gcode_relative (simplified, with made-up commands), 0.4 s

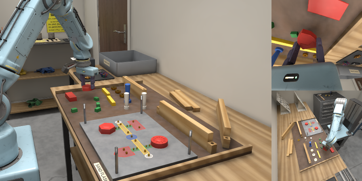R 438 347 72, 1 1 -100, -52 85 0, 48. Base. Camera 162 -840 445, 39 86 -32, 91 -41 1

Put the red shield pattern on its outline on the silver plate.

G91 G1 X-3.2 Y-93.1 Z10.0 A-0.2 B-0.1 C-4.9 S38.3
